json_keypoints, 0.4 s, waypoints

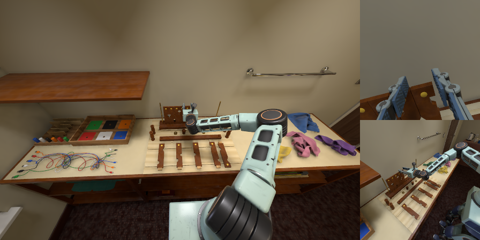R 720 40 251, 97 0 -23, 0 -100 0, 48. Base. Camera 1 131 814, 71 -3 -70, -4 -100 0
{"arm": {"points": [603.5, 40.6, 278.2, 720.4, 74.5, 251.1, 720.2, 6.3, 250.9]}, "base": [0.0, 0.0, 0.000]}

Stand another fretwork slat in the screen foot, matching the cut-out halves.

{"arm": {"points": [566.9, 36.5, 280.7, 683.9, 70.4, 253.8, 683.7, 2.2, 253.6]}, "base": [-0.5, 0.3, 0.000]}
